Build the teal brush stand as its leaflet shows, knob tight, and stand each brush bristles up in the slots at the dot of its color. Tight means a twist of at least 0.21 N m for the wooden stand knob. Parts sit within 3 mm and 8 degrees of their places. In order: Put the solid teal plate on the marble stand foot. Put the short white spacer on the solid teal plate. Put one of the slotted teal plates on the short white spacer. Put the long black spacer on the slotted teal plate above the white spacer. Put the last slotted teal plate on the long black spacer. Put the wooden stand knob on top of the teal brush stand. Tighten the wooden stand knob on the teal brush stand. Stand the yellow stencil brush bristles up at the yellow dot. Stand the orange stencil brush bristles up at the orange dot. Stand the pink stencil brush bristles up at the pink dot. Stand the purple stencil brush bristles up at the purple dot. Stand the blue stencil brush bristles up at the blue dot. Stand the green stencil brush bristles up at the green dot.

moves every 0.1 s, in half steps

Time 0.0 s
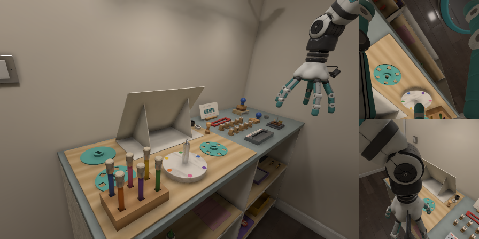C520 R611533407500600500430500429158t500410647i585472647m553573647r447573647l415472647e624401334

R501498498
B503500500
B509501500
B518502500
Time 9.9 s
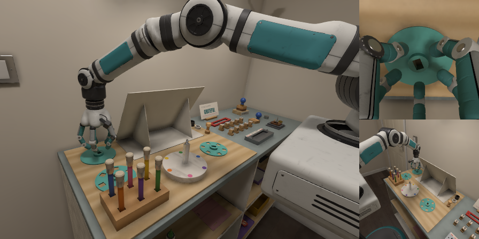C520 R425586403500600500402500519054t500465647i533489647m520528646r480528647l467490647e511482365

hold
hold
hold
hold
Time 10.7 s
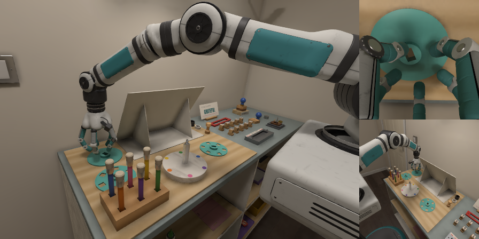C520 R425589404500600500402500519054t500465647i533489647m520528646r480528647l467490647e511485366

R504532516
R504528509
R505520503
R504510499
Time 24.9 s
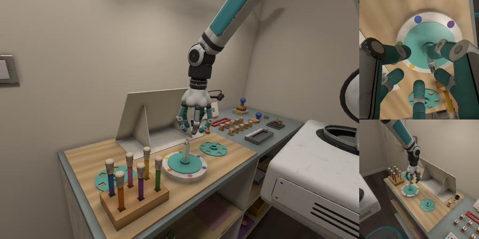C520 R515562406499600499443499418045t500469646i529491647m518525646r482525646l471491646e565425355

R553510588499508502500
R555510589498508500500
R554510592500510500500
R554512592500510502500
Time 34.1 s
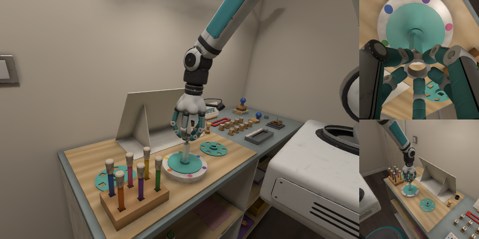C520 R508565393495600497417495444029t500475645i521493646m512516645r487518645l477492646e563425353

hold
hold
R502498500
hold
R502498501
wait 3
R504498501
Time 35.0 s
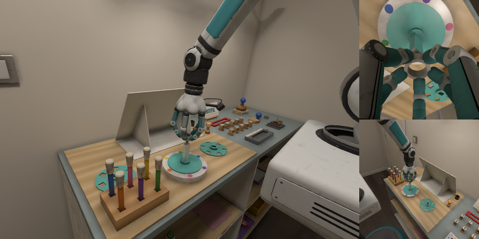C520 R508564394495600497417495444029t500475645i521493646m512516645r487518645l477492646e563425353

R506500500
R508502500502500500500
R506506500
R504508499
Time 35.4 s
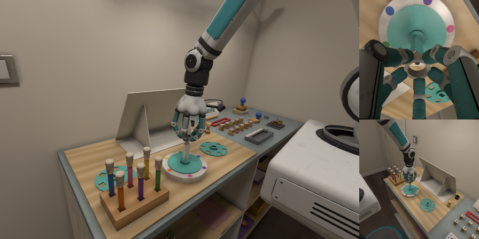C520 R509566394496600498417495444029t500475645i521493646m512516645r487518645l477492646e562425353

R502508500
R502508500
R502508500
R504508499
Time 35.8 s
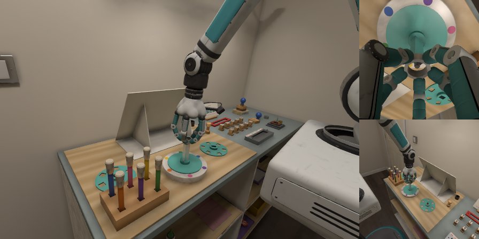C520 R509568394496600498417495444029t500475645i521493646m512516645r487518645l477492646e561426354

R504508499
R504508501
R502506501
R502506500
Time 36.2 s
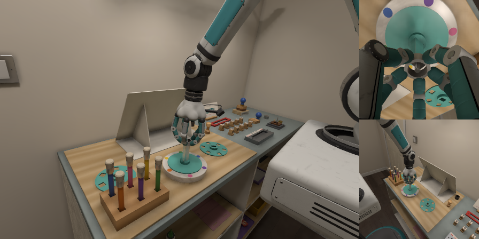C520 R509570394496600498417495444029t500475645i521493646m512516645r487518645l477492646e560427355

R502508500
R504506499
hold
hold
hold
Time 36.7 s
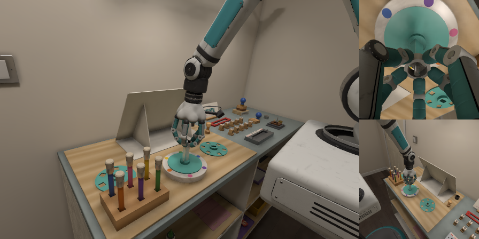C520 R509571394496600498417495444029t500475645i521493646m512516645r487518645l477492646e559427356

R502512500
R502526501
R502530501i477507486r510484490
R502530500
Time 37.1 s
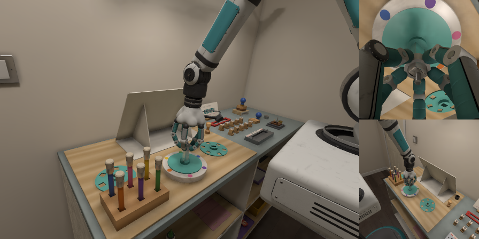C520 R509576394496600498417495444029t500475645i521493646m512516645r487518645l477492646e556429358

R504532499
R504532499
R502530501
R502530500
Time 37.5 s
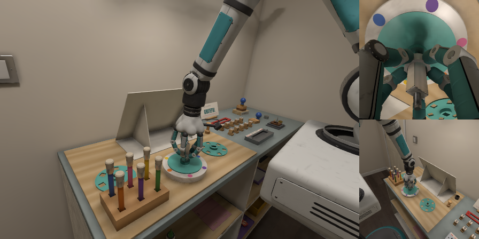C520 R509583394496600498417495444029t500475645i520493646m512516645r487518645l477492646e551433362

R502522500
R504514499
R504506501
hold
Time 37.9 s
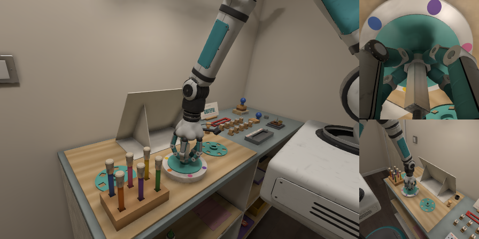C520 R509587394496600498417495444029t500475645i520493646m512516645r487518645l477492646e549435364

R502500500
hold
Rt500507497i483506490m491490493r507488493l516507491
Rt500502499i494502497m497496498r503496498l506503497
Rt500499500i501500500m501500500r500501500l499500500
hold
Rt500499500m500501500r500501500
Ri500500499m500501500r499500500l499500500
Rt500498500i502499500m501502500r498501500l498500500
Ri502499500
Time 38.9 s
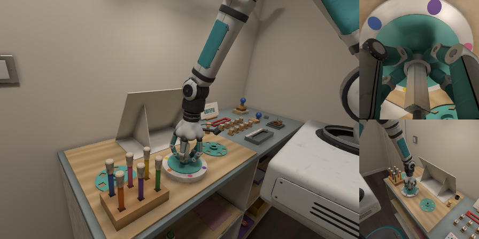C520 R509587394496600498417495444035t500472645i523492646m514519646r485520646l474491647e549435364

hold
Ri503499500m502503500r498503500l498499500
Rt500499501i504499500m503505500r498504500
Rm503504501l498499500
Ri503500500m502503501r498502501
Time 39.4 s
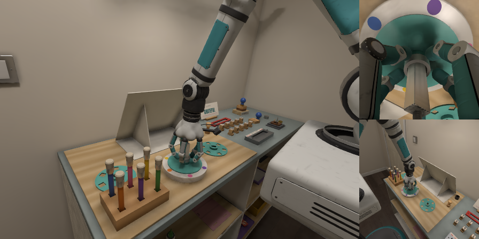C520 R509587394496600498417495444042t500470646i527491646m516523646r483523646l472491647e549435364

Rt500500501
hold
R502496501t500498500i503499500m502502500r499502500l498499500
R502478501t500495500i505498500m503504500r498504500l496499500
R504456499m503504500
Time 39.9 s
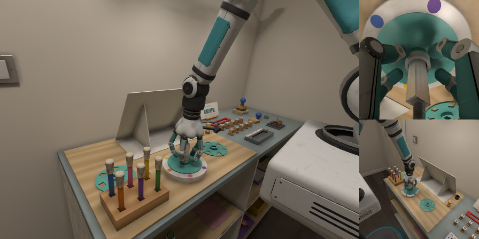C520 R509584394496600498417495444050t500467646i532490646m519526646r481527647l469490647e550434363

R504430499
R504410501r499501500
R507406504500504500500
R516416513498510499500
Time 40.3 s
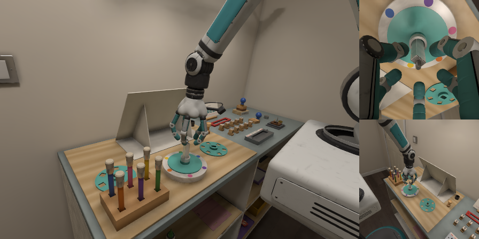C520 R510565394495600498416495446054t500465647i534489646m520528647r480528647l467490647e561426354

R534440535498520499500
R551466555500530498500
R562490567499534496500
R565506570499536496500
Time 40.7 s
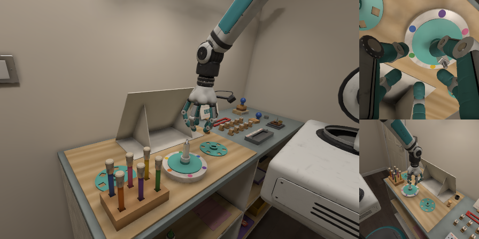C520 R521559407497600498406496467054t500465647i534489646m520528647r480528647l467490647e569423353

R565520570500538498500
R564532566501538498500
R559546562501538498500
R554558559501538498500
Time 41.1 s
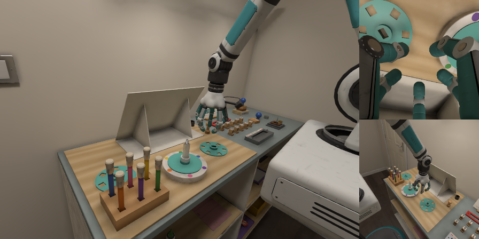C520 R534568422497600498400497496054t500465647i534489646m520528647r480528647l467490647e569427364

R552566553501538496500
R547570548501536498500
R542572543503536497500
R536570536503534497500
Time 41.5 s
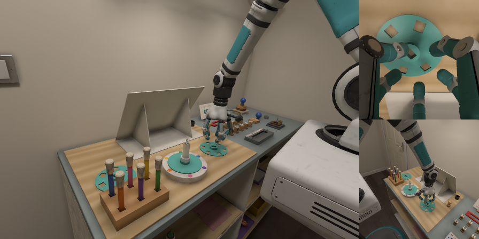C520 R544584432499600499403500524054t500465647i534489646m520528647r480528647l467490647e567436379

R522558521501522498500
R510540508502510500500
R504520501
hold
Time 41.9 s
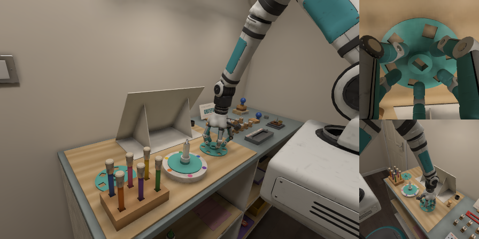C520 R546592435500600500405500532054t500465647i534489646m520528647r480528647l467490647e566442386

hold
hold
R499508502
R495520505
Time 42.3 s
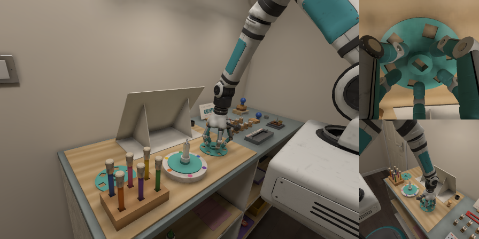C520 R546593435500600500405500531054t500465647i534489646m520528647r480528647l467490647e566442387

R497522503
R498514500
R500506500
R502500500500500500500
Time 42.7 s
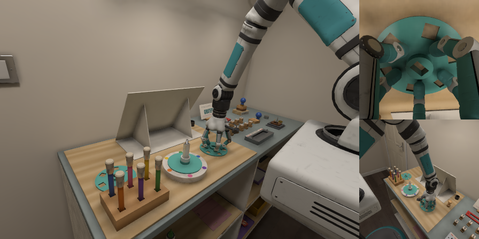C520 R545596435500600500405500531054t500465647i534489646m520528647r480528647l467489647e565445389

Rl499500500
hold
Rt500502500i499500500m499499500r501499500l501500500
Rt500505500i496501500m497496500r503496500l504501500
R501500498
Rt500505500i496502500m497496500r503496500l505502500
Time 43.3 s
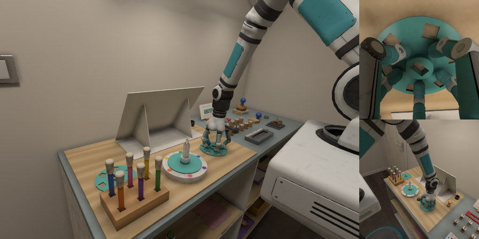C520 R545596435500600500405500531047t500469647i531490646m518526647r482526647l470490646e565445389

Rt500505500i496502500m497496500r503496500l504502500
Rt500505500i496502500m497496500r503496500l504502500
Rt500505500i496501500m497496500r503496500l505501500
Rt500505500i495501500m497496500r503496500l505501500
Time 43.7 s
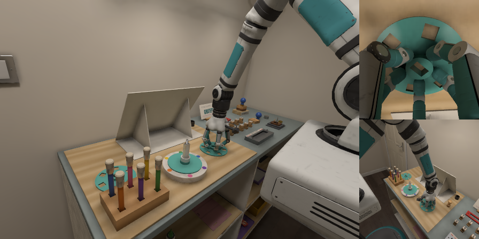C520 R545596435500600500405500531036t500475647i527492646m515522647r485521647l475492647e565445389

Rt500500499i495501500m500499500r503496500l505501500
Rt500499500i495501500r500500499l500500499
Rt500506498i494502498m496494497r504494497l507502497
Rt500516493i481506489m487482489r512483489l520507489
Rt500524486i470510479m480473479r520473479l532510479
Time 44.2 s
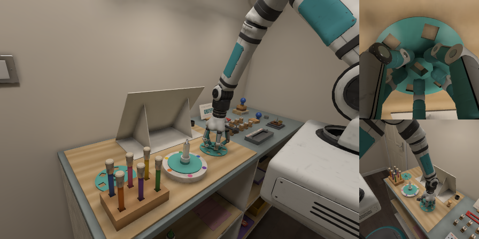C520 R545596435500600500405500531032t500477646i522492646m514520646r486519646l477493646e565445389

Rt500526484i467511476m479470475r522470475l535511475
Rl534510476
Rm480471476r521471476
hold
hold
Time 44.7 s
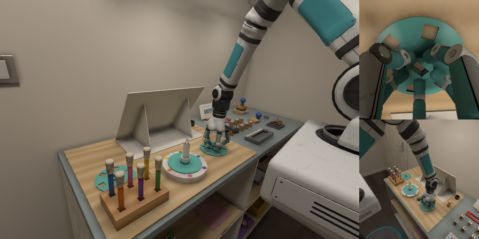C520 R545596435500600500405500531030t500477646i522492646m514520646r487519646l478494646e565445389

R500482500
R499464496500498500500
R490446484500488500500
R476434471500476500500
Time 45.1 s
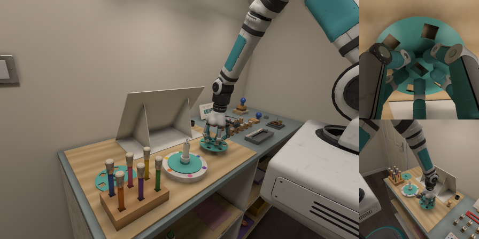C520 R543587433500600500403500525030t500477646i522492646m514519646r487519646l478494646e566440384

R463430458500468500500
R456434449500464500500i469512477l534508476
R455436445500464500500
R455438445498464500500
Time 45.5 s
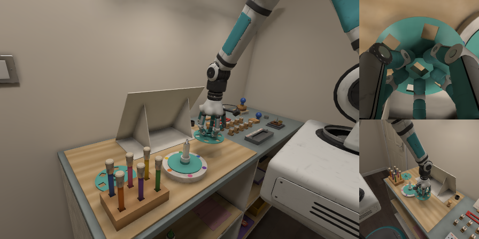C520 R533573422500600501400500498030t500477646i522492646m514519646r487519646l478493646e566431370

R453442444498464500500
R448446441498464500500
R445454438498464500500
R445462436498466500500
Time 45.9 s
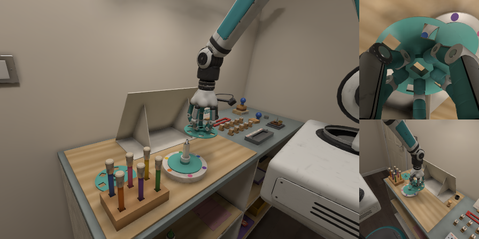C520 R521562409500600500404500471030t500477646i522492646m514519646r487519646l478493646e567425357

R444474434500466500500
R447484435500466500500
R456500449499472502500
R471514466499480502500
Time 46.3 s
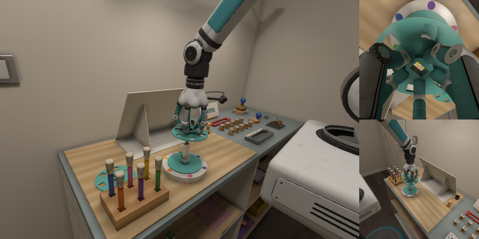C520 R510560396500600501414501450030t500477646i522492646m514519646r487519646l478493646e565424351

R487522483498490500500
R499522494i469513478r520471476l534507476
R502512500
hold
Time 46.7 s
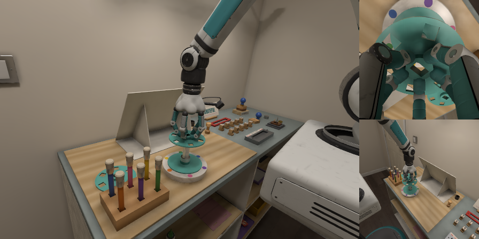C520 R509564394501600500415500447030t500477646i522493646m514520646r487519646l478493646e562425352

hold
hold
Rm481470477l534508476
R502502501
R504504501
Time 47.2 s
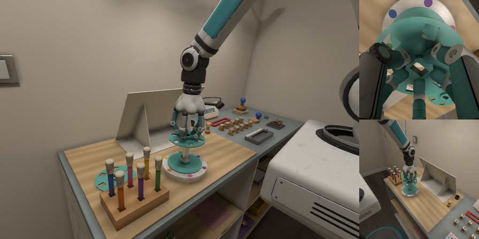C520 R509564394500600500415500447030t500477646i522493646m514519646r487519646l478493646e561425353

R504506499
R504508499
R504508499
R504508501
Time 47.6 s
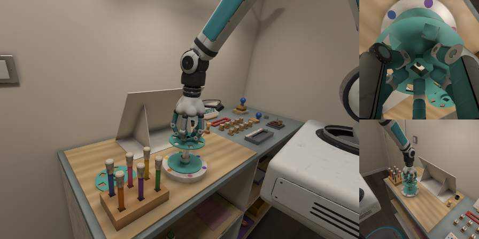C520 R509566394500600500415500447030t500477646i522493646m514519646r487519646l478493646e560426354

R502508501
R502508500
R504508499
R504508499
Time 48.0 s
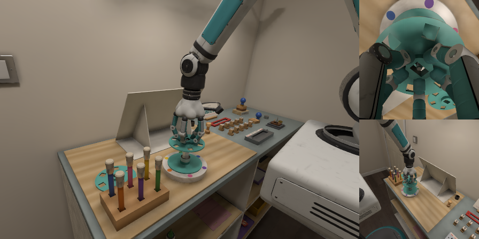C520 R509569394500600500415500447030t500477646i522493646m514519646r487519646l478493646e559427355

R502508500
R502508500
R502506500
hold
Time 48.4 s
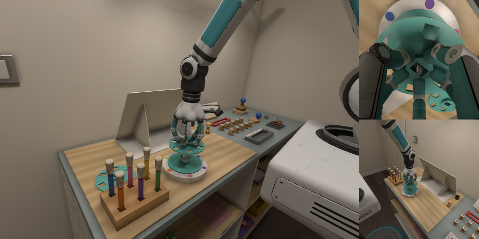C520 R509571394500600500415500447030t500477646i522493646m514519646r487519646l478493646e558428356

hold
R502512500
R502526500
R502532500t500526484i470513479m482470477
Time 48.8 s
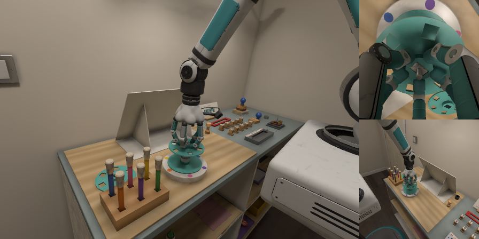C520 R509574394500600500415500447030t500477646i522493646m514519646r487519646l478493646e556429357

R502532500500500502500
R502532500
R504532499
R502524500
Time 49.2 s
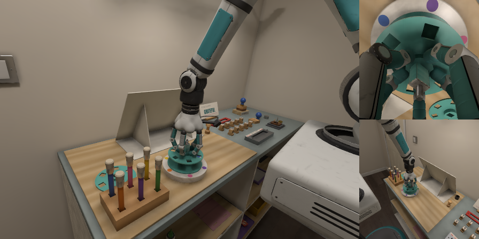C520 R509581395500600500415500447030t500477646i522493646m514519646r487519646l478493646e551432361

R502514500
R502506500
hold
hold
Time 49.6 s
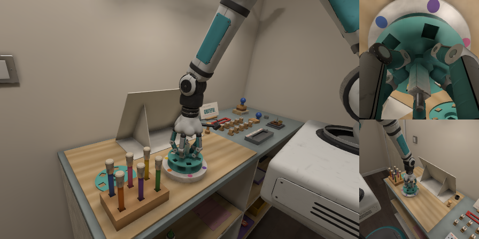C520 R509583395500600500415500447030t500477646i522493646m514519646r487519646l478493646e550433362

R502498500
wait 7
Rt500519490i478510487m487477486r515478485l526505485
Rt500506498i493503497m496493497r505493497l508502497
Rt500499500i500501500m499500500r500500501l499500500
Ri500500499m500501500r499500500
Rt500500499i500500499r500500499
Rt500500499i500500499m500500499r500501499l500500499
Rt500498499i502500499m502502499r498502499l498499499
Rt500495500i505499500m503504500r497504500l496498500
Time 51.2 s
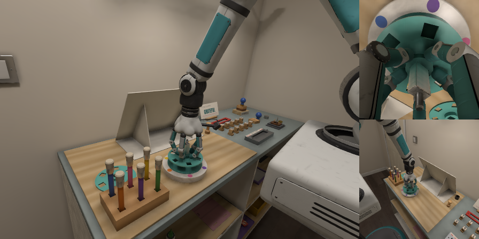C520 R509583394500600500415500447036t500474646i525491646m516521646r485521646l475492646e550433362

Rt500494500m503505500r496504500l495498500
Rm502503501r498503501l497499501
Ri501500501
Rt500501500i500501500m499499500r501499500l501500500
Rt500504499i495502498m496495498r504495498l506502498
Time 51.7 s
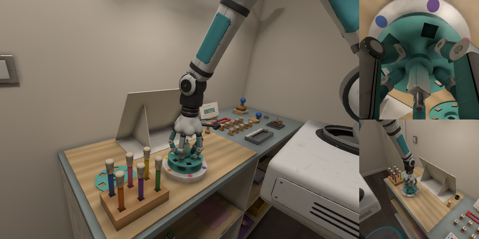C520 R509583394500600500415500447046t500468646i529490646m518525647r482524647l471491646e550433362

Rt500508498i490503496m494491496r506491496l510503496
Rt500500501i501500501m501501501r499501501l498500501
R504494499t500497502m503504502r496505502l494498502
R504478499t500495502i506498502m504506502r495506502l493498502
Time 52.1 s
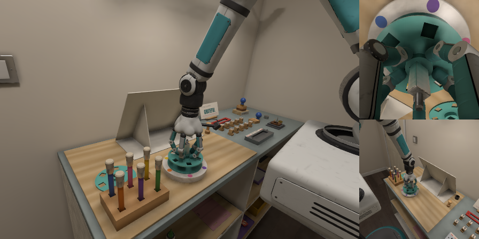C520 R509583394500600500415500447040t500471646i527491646m517523646r484522646l473491646e550433361

R502458501i503499501m502503501r498503501l497499501
R502432501t500499500
R505416503
R509422510
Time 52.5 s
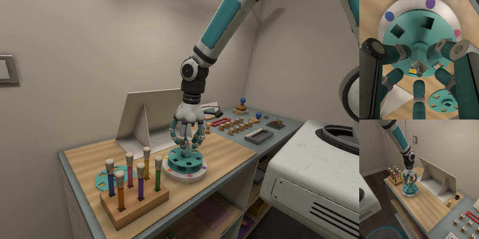C520 R509569395499600500415500447047t500469647i530490647m519526647r482525647l470490647e559427355

R517442525i499500500m500499500
R527470551499500502500
R541494572499500504500
R550506584499502504500
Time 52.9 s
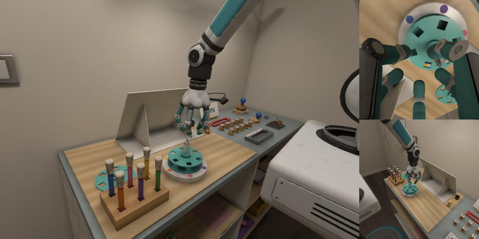C520 R514562405498600500415498447046t500469647i529490647m519525647r482525647l470490647e565425355

R552510590499502504500
R554512594501502504500
R554512594501502506500
R554510592501502506500
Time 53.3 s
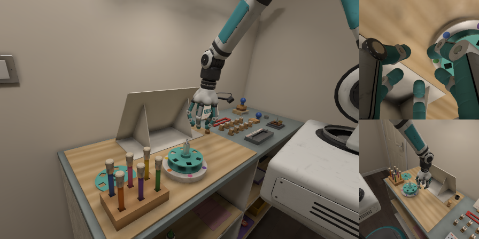C520 R526565426494600499414494449046t500469647i529490647m519525647r482525647l470490647e567429366

R554510592501502504500
R552510592501502504500
R552512592501502506500
R552512592501502506500
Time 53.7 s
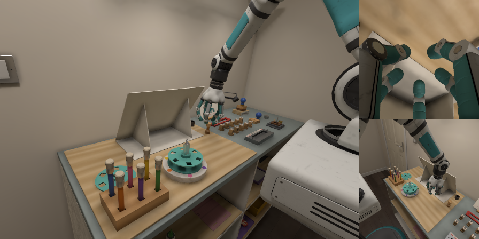C520 R537567447490599499414490450046t500469647i529490647m519525647r482525647l470490647e570435379

R552510590499502504500
R546510594499502504500
R538512596501502504500
R525516599501502504500
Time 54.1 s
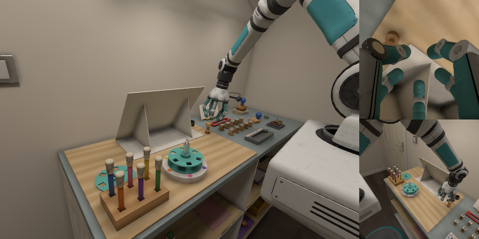C520 R547570468486599497414486451046t500469647i529490647m519525647r482525647l470490647e574445392

R511516600501502506500
R489518598501502506500
R468520593501502504500
R449524583501502504500
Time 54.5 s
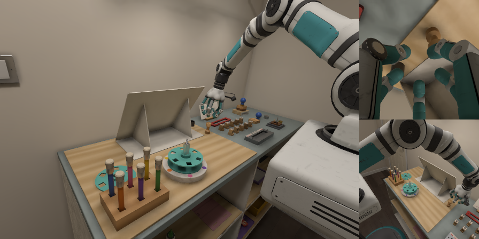C520 R544575490482598497414483452046t500469647i529490647m519525647r482525647l470490647e574462405

R438528573501502506500
R438538557501502506500
R444548541501502506500
R462544522
